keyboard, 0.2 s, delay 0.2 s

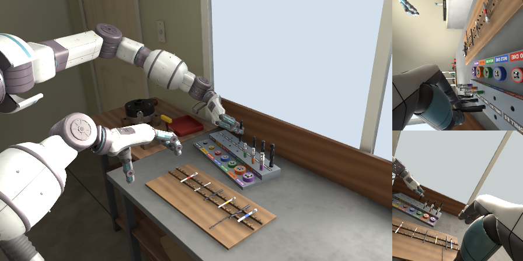R -145 507 857, 27 92 29, 83 -37 42, 119, tips 21 -14 152, 30 130 154, 6 130 154. L 143 658 1342, 81 56 -17, 12 12 99, 0, tips 21 -45 153, 25 -68 155, 9 -56 79. Base. Camera 790, -2 44 90, 100 5 0

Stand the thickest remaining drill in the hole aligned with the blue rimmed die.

L> d5 f8 w2 k1 q2 l1
